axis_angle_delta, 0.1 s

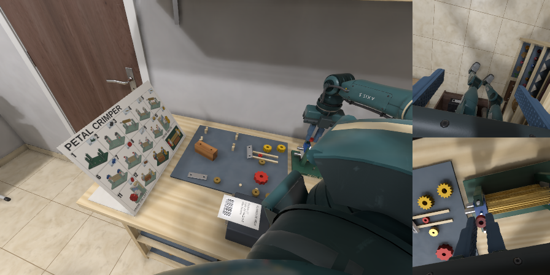R 214 -691 137, 0 0 -100, -86 -51 0, 15. L 360 329 298, 0 0 -100, 49 -87 0, 110. Base. Head -42 41. Camera 92 -56 587, 56 -51 -66, -67 -74 0

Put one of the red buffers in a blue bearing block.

right position: -0.1 -0.1 -0.8; gripper: 0.0
left position: 0.0 0.0 0.0
